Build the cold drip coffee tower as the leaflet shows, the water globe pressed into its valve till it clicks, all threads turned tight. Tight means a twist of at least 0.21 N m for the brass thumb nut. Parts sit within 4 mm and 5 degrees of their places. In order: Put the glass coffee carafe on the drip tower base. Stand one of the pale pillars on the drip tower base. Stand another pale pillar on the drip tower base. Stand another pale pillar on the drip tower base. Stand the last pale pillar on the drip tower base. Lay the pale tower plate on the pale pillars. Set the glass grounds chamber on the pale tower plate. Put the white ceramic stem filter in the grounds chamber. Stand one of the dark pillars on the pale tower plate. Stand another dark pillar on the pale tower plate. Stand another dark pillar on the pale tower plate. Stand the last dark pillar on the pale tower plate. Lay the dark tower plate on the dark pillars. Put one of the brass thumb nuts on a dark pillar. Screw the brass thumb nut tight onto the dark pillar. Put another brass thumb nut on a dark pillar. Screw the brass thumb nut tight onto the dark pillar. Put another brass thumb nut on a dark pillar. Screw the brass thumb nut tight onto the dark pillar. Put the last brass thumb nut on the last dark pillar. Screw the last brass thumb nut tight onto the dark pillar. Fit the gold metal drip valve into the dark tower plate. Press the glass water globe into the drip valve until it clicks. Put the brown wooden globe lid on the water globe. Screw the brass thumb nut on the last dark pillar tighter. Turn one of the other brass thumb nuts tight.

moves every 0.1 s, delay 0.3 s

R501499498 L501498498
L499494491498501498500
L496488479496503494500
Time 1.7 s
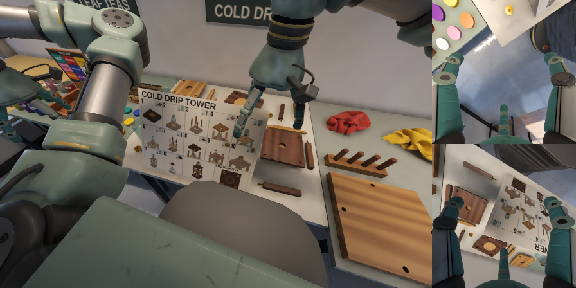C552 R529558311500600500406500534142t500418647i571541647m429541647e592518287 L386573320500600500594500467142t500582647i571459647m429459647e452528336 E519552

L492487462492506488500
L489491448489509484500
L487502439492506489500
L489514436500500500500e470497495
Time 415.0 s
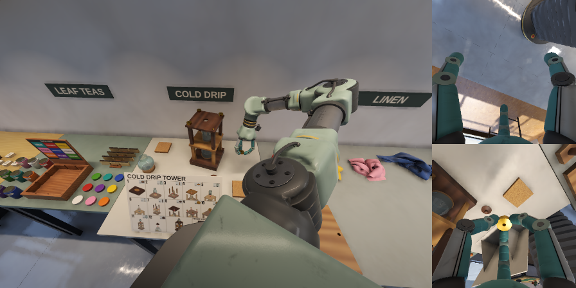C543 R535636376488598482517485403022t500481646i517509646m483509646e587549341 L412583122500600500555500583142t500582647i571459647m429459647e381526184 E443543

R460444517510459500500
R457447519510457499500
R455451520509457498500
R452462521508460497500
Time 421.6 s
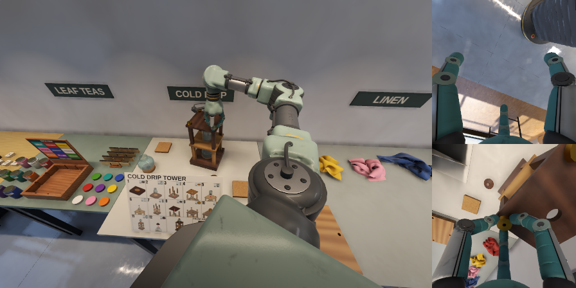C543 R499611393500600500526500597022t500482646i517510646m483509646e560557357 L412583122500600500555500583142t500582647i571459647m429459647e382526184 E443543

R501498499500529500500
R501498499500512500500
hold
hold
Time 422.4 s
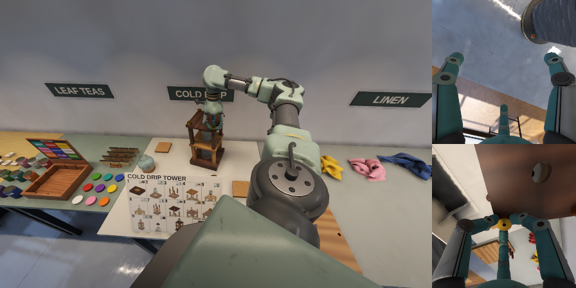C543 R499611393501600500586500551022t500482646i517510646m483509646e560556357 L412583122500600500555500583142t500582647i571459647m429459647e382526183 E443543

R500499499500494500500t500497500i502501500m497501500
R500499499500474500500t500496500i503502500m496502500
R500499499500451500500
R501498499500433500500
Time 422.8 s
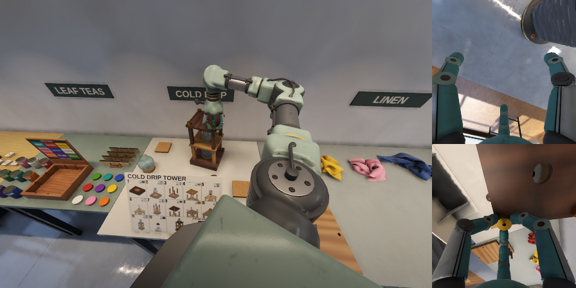C543 R499611393501600500585500553025t500480646i518511646m482510646e560556358 L412583122500600500555500583142t500582647i571459647m429459647e382526184 E443543

R500498499500426500500t500498500m499501500
R501498499500423500500
R500498499500422500500i501500500
R501498499500421500500t500499500
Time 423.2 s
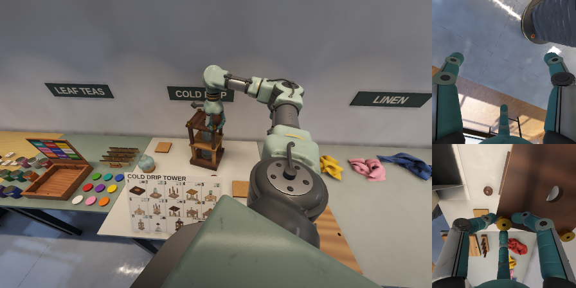C543 R499611393501600500547500588032t500477646i521512646m479512646e560556358 L412583122500600500555500583142t500582647i571459647m429459647e382526184 E443543

R501499499500421500500
R501499499500421500500m499501500
R501499499500421501500i500501500
R500498498500422500500
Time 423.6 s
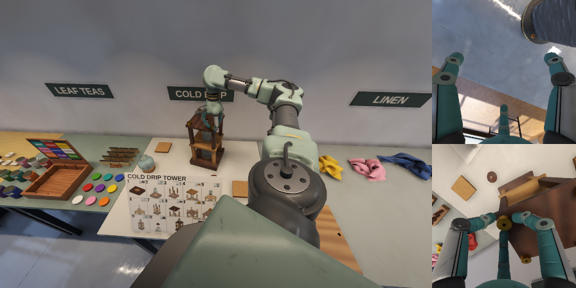C543 R499611394500600500463500593034t500475646i522512646m478512646e560557358 L412583122500600500555500583142t500582647i571459647m429459647e382526184 E443543

R501498498500422500500
R500498498500421500500e497500502
R500499499500421500500
R500498499500421500500
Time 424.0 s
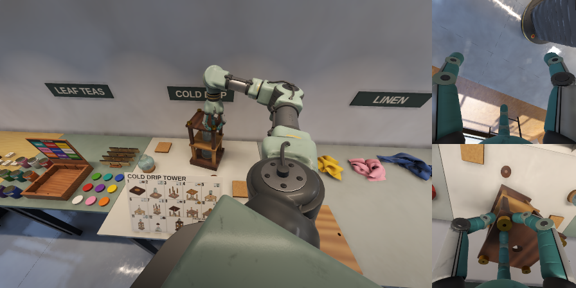C543 R499611394500600500405500531035t500475646i522513646m478513646e560558357 L412583122500600500555500583142t500582647i571459647m429459647e382526184 E443543

R501499499500422500500
R501499499500421500500
R501499499500421500500
R500498498500421500500
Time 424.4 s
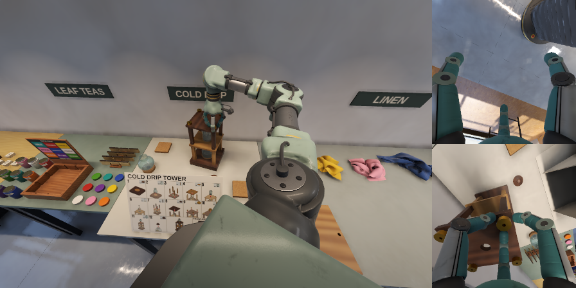C543 R499611394500600500416500446035t500475646i522513646m478513646e560558357 L412583122500600500555500583142t500582647i571459647m429459647e382526184 E443543

R500498498500422500500
R500498498500422500500
R501499499500421500500
R501498499500421500500
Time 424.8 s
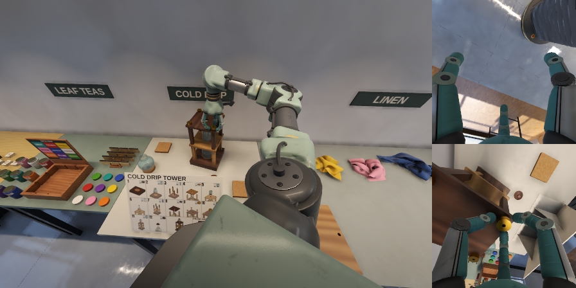C543 R499611394500600499488499401035t500475646i522513646m478513646e560559358 L412583122500600500555500583142t500582647i571459647m429459647e382526184 E443543

R501499499500421500500t500504500i497498500m503498500
R500498499500421500500t500505500i496497500m504498500e498500501
R500498499500426500500m504498500
R501498499500447500500t500505500i496497500m504498500
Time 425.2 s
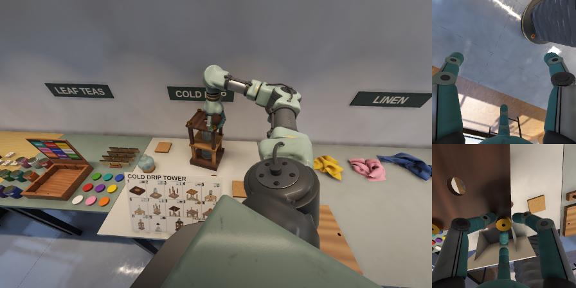C543 R499611394501600499568499427035t500475646i522513646m478513646e559561358 L412583122500600500555500583142t500582647i571459647m429459647e382526184 E443543

Rt500505500i496498500m504498500
R501499498t500499500i499500500m504498500
R501499498500501500500t500502499i498498499m502499499
R501499498500524500500t500505498i494495497m506497497
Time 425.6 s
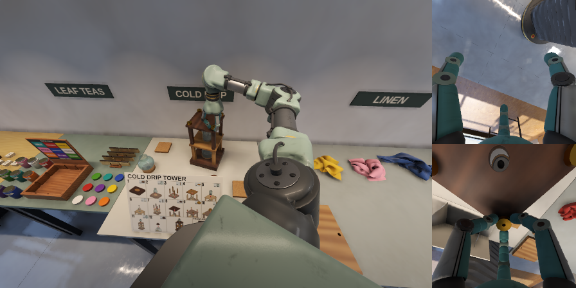C543 R499611394501600500600499492025t500480647i518510647m482510647e559561358 L412583122500600500555500583142t500582647i571459647m429459647e382526184 E443543

R501499499500549501500t500509496i490493495m509495495
R501499499500567501500t500507497i491495496m506496497
R501498499500576500500
R500498499500578500500i492496496
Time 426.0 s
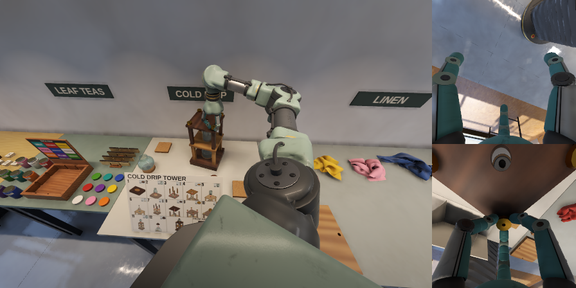C543 R499611393501600500599499485023t500480647i518509647m484510646e559561358 L412583122500600500555500583142t500582647i571459647m429459647e382526184 E443543

R500498498500579500500t500507497i491496496m506494497
R500498498500579500500t500508497i489495495m507493496
R501499498500580500500t500509496i488494494m508493495
R501498499500580500500
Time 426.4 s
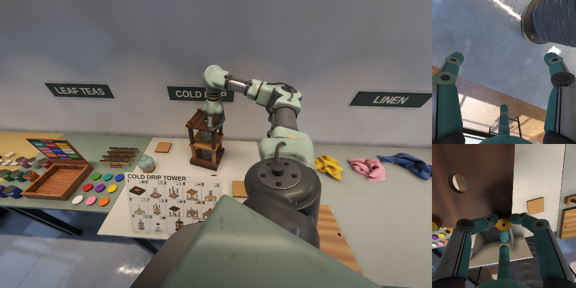C543 R499611394500600499556499417022t500481646i517509646m484510646e560560358 L412583122500600500555500583142t500582647i571459647m429459647e382526184 E443543

R501498499500580500500i489494495
R501498499500579500500i490494495
R501498499500579500500
R500498499500580500500
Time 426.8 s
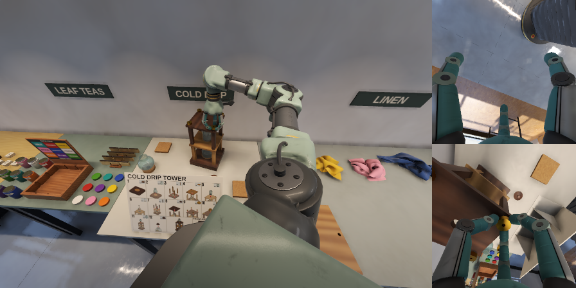C543 R499611393499600499471499404022t500481646i516509646m484510646e560559357 L412583122500600500555500583142t500582647i571459647m429459647e382526183 E443543

R500498499500580500500
R501498498500580500500
R501498498500579500500
R501498498500579500500
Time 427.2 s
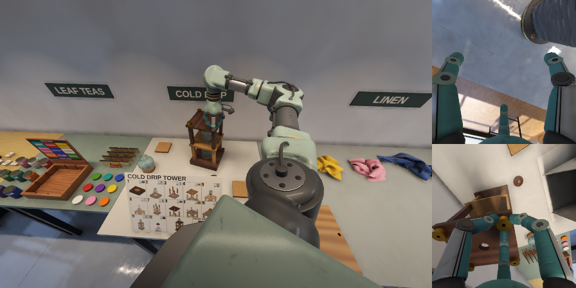C543 R499611394499600500407499462022t500481646i516509646m484510646e560558357 L412583122500600500555500583142t500582647i571459647m429459647e382526183 E443543

R501498499500580500500
R501498499500580500500
R501498499500580500500
R501498498500579500500i490493495m508492496
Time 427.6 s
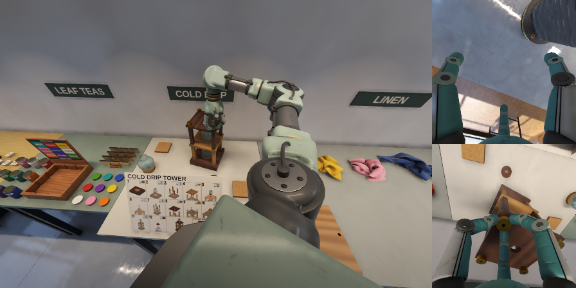C543 R499611393500600500412499547022t500481646i516509646m484510646e560558357 L412583122500600500555500583142t500582647i571459647m429459647e382526183 E443543

R501498498500579500500
R500498498500580500500
R500498498500580500500e497496502
R500498498500580500500
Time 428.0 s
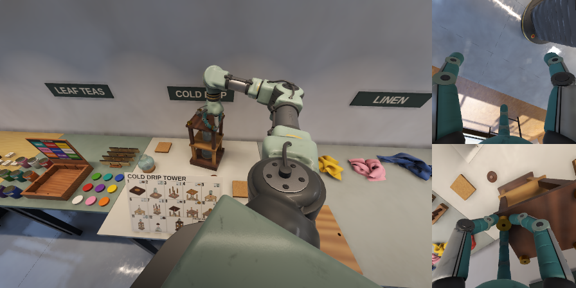C543 R499611394500600500481500598022t500481646i516509646m484510646e560558357 L412583122500600500555500583142t500582647i571459647m429459647e382526183 E443543

R501498498500575500500
R501499498500555500500
hold
R501498498500513500500t500506498i493496497m504494498
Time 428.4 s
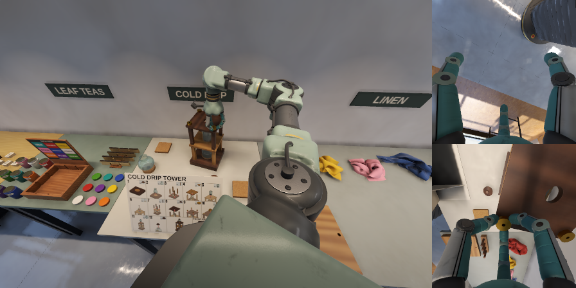C543 R499612393500600500564500577022t500481646i517509646m484509646e560557357 L412584122500600500555500583142t500582647i571459647m429459647e382526183 E443543

hold
hold
Rt500507497
hold
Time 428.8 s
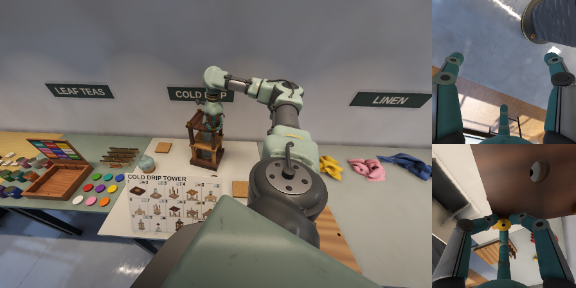C543 R499612393500600500588500548022t500481647i517509646m484509646e560557357 L412584122500600500555500583142t500582647i571459647m429459647e381527183 E443543

R500499499500499500500t500504499i496498499m502497499
R500499499500498500500t500500501i500499500m501500500
R500499499500497500500t500498500i501501500m499501500
Rt500497500i502501500m497501500
R501499498501485500500t500496499i503502499m496502499
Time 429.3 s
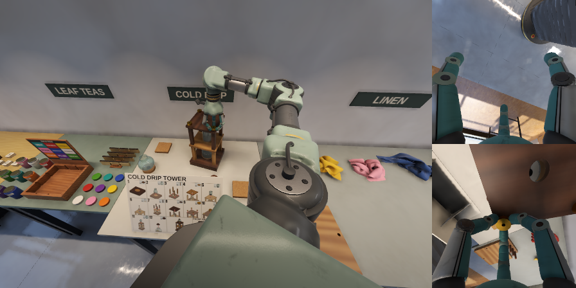C543 R499612394500600500588500548023t500480647i517509647m483509647e560557357 L412584122500600500555500583142t500582647i571459647m429459647e382527183 E443543

R501498498501462500500t500496500i504502500m496502500
R501498498500441500500i503502500m497502500
R501498499500428500500
R500498499500423500500
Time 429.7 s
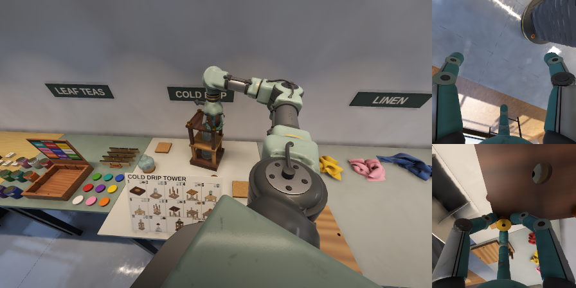C543 R499612393501600500583500556030t500476647i519511646m480511646e560557358 L412584122500600500555500583142t500582647i571459647m429459647e381527183 E443543

R500498499500421500500
R500498499500421500500
R501499499500421500500
R501499499500421500500
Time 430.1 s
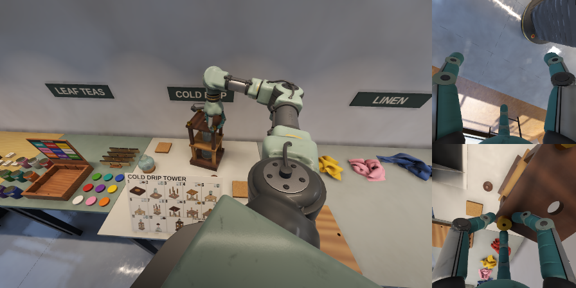C543 R499612393500600500520500598034t500475647i522512647m478512646e560557357 L412584122500600500555500583142t500582647i571459647m429459647e381527184 E443543

R501499499500421500500
R501498499500421500500e498500501 Le500502503
R500498499500421500500
R501498499500421500500
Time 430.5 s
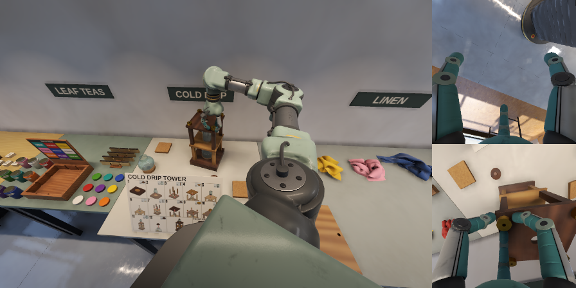C543 R499612394500600500437500578034t500475647i522512647m478512646e560558357 L412584122500600500555500583142t500582647i571459647m429459647e381527183 E443543

R501498498500420500500
R501498498500420500500
R500499498500420500500
R500499499500421500500
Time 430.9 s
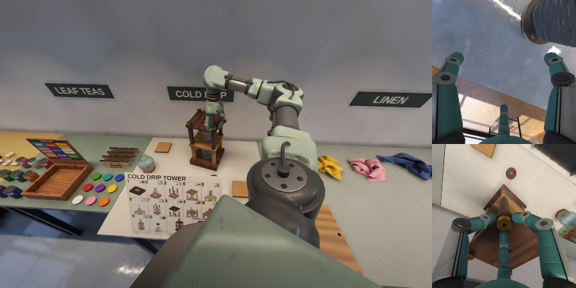C543 R499611394500600500400500501034t500475647i522512647m478512646e560558357 L412583122500600500555500583142t500582647i571459647m429459647e382526184 E443543

R500499499500421500500
R500498499500421500500
R500498498500421500500
R501499498500421500500
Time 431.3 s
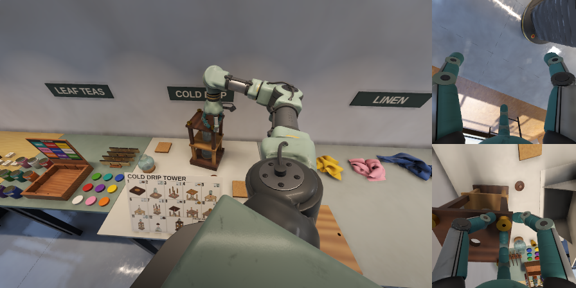C543 R499611394500600500436499423034t500475647i522512647m478512646e560559357 L412583122500600500555500583142t500582647i571459647m429459647e382526184 E443543

R501499498500421500500
R501499499500420500500e498501501
R500498499500420501500
R500498499500421500500t500506499i496498500m504498500
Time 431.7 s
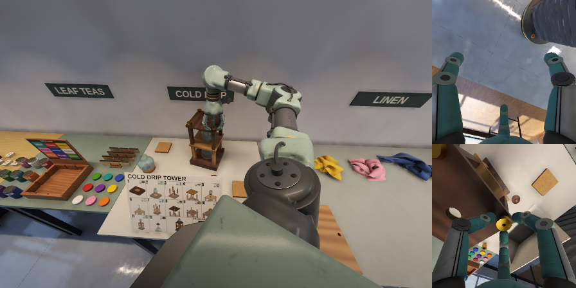C543 R499611393500600499519499402034t500475647i522512647m478512646e559560358 L412583122500600500555500583142t500582647i571459647m429459647e382526184 E443543

R501498499500421500500
R501499498500434500500t500506500i495498500m504498500
R501499499500458500500t500505500i495498500m504498500
Rt500499500i495497500m504498500
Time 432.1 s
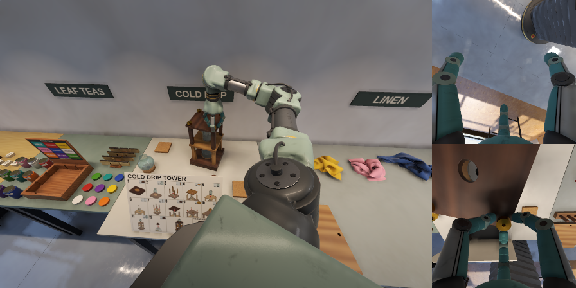C543 R499611394501600499588499453031t500477647i520512647m479512647e559560358 L412583122500600500555500583142t500582647i571459647m429459647e382526184 E443543

R501498499500494500500t500501500i499499500m501500500
R501499498500513500500t500505498i496497497m505498497
R501499498500538500500t500509496i492495495m509496495
R501499498500560500500t500511495i489494494m511494494
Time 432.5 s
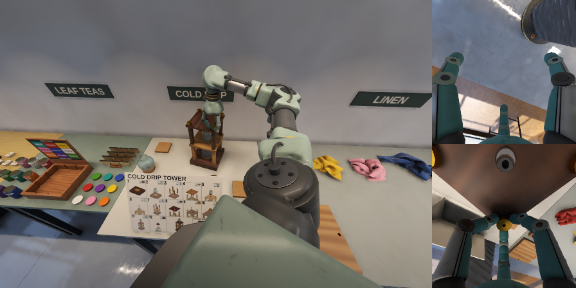C543 R499611394501600500600499498024t500480647i517510647m482510647e559561358 L412583122500600500555500583142t500582647i571459647m429459647e382526183 E443543

R501498499500572500500i488495494
R501498499500577500500m509492496
R501498498501579500500t500509497
R501498498501579500500m509492495
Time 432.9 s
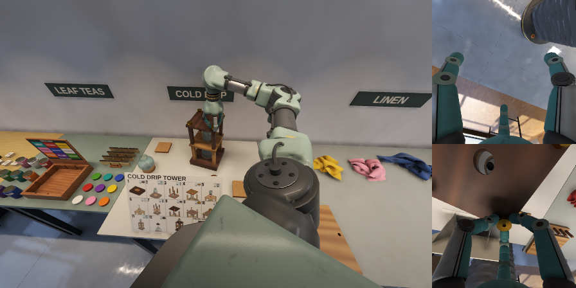C543 R499612393501600499591499458022t500482646i517509646m484510646e559561358 L412583122500600500555500583142t500582647i571459647m429459647e382526183 E443543

R500498498500579500500
R500498498500579500500
R500498498500580500500
R500498498500580500500
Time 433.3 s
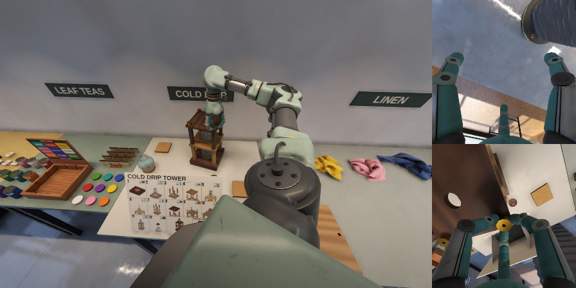C543 R499612393500600500526500403022t500482647i517509646m483510646e560560357 L412583122500600500555500583142t500582647i571459647m429459647e382526183 E443543

R501498499500580500500
R501498499500579500500
R501498499500579500500t500509496i488496495
R500498499500580500500
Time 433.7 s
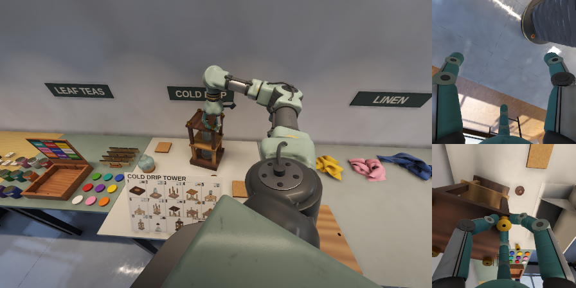C543 R499612393500600500441499419022t500482647i517509646m483510646e560559357 L412583122500600500555500583142t500582647i571459647m429459647e382526183 E443543

R500498499500580500500
R500498499500580500500
R501498499500579500500
R501498499500579500500e498495501 Le500500503
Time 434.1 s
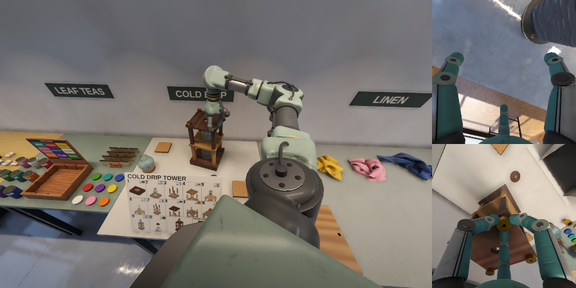C543 R499612394500600500400500494022t500482647i516510646m483510646e560559357 L412583122500600500555500583142t500582647i571459647m429459647e382526184 E443543

R501498499500580500500
R501498499500580500500
R501498499500580500500
R501498498500580500500
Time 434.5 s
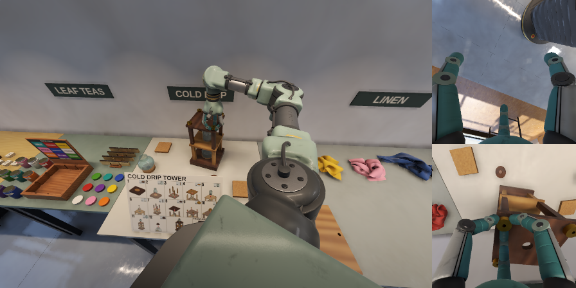C543 R499612393500600500432500573022t500482647i516510646m483510646e560558357 L412583122500600500555500583142t500582647i571459647m429459647e382526184 E443543

R501498498501579500500
R501498498501579500500
R501498499500579500500
R501498499500567500500
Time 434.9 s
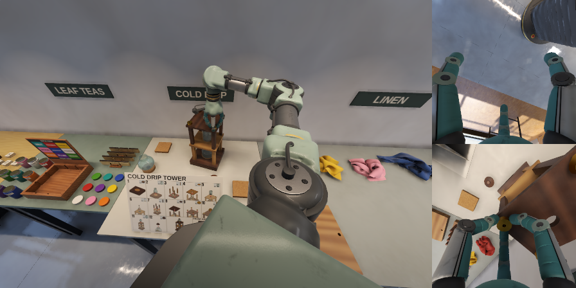C543 R499612394500600500515500599022t500482647i516510646m483510646e560557357 L412583122500600500555500583142t500582647i571459647m429459647e382526184 E443543

R501498498500543500500
R501498498
hold
hold
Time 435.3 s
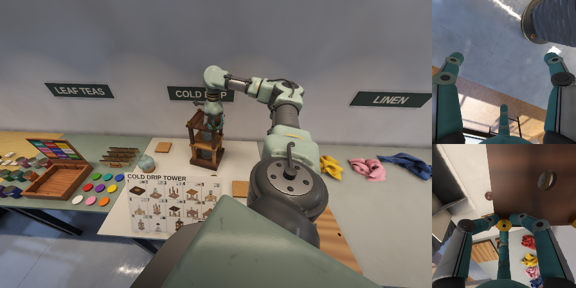C543 R499612394500600500582500557022t500482647i516510646m483510646e560556357 L412583122500600500555500583142t500582647i571459647m429459647e382526183 E443543

hold
Rt500506497i491497496m507493496
R501498498500498500500t500502499i497499499m502498499
Rt500499500i501500500m499500500
R501498498500494500500t500498500i502501500m498501500
R501498498500474500500t500497500i503502500m497502500
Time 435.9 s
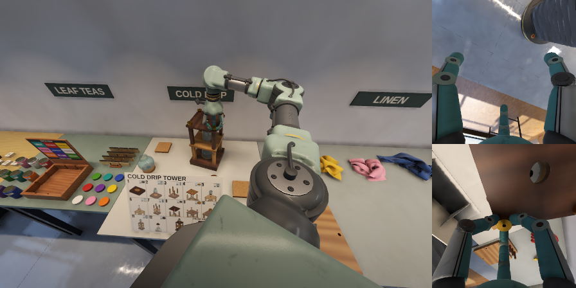C543 R499612393501600500588500548022t500482647i516510646m483510646e560556357 L412583122500600500555500583142t500582647i571459647m429459647e382526183 E443543

R500498498500451500500t500496500i503502500m496502500
R500499499500433500500t500495500i504502500m497502500
R500499499500425500500i502501500
R500499499500422500500t500498500
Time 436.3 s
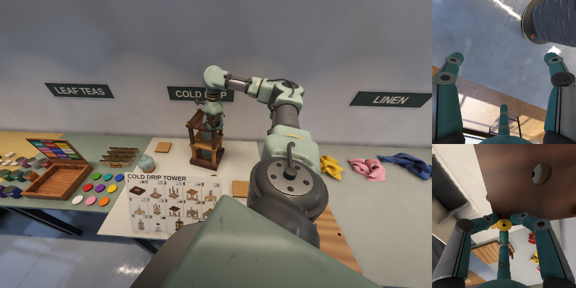C543 R499612393501600500583500556027t500479647i519511647m481511646e560556357 L412583122500600500555500583142t500582647i571459647m429459647e382526183 E443543

R501498499500421500500
R501498499500421500500
R501498499500421500500
R501498499500421500500e499500501
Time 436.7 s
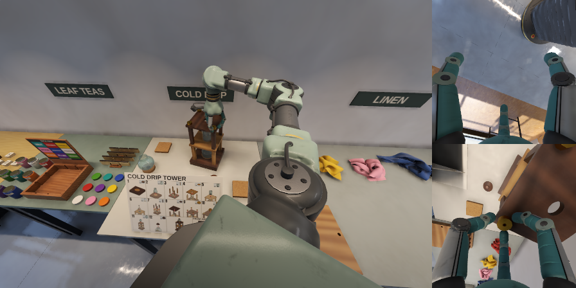C543 R499612394501600500520500598035t500474647i522513647m478512646e560557358 L412583122500600500555500583142t500582647i571459647m429459647e382526184 E443543

R500498499500421500500
R501499499500421500500
R500499499500421500500
R501499498500420500500
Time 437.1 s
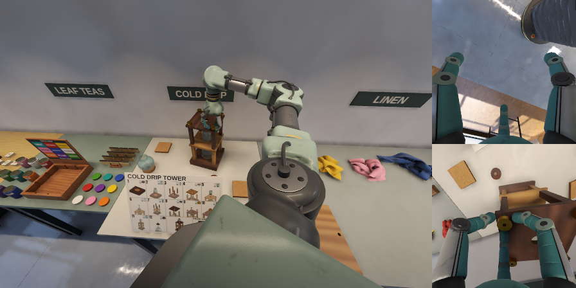C543 R499612394500600500437500578035t500474647i522513647m478513646e560558357 L412583122500600500555500583142t500582647i571459647m429459647e382526184 E443543

R500498498500420500500
R501499498500420500500
R500498499500421500500
R501498499500421500500
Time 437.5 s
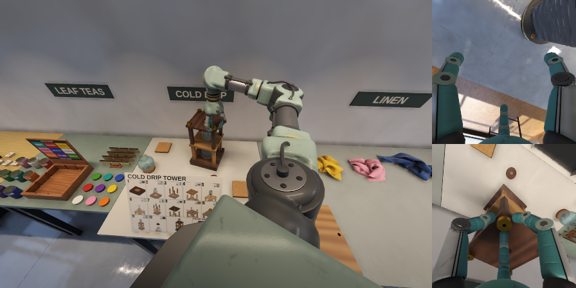C543 R499612394500600500400500501035t500474647i522513647m478513646e560558357 L412583122500600500555500583142t500582647i571459647m429459647e382526184 E443543

R500498499500421500500
R501499499500421500500
R500499498500421500500e497500502
R500499498500421500500
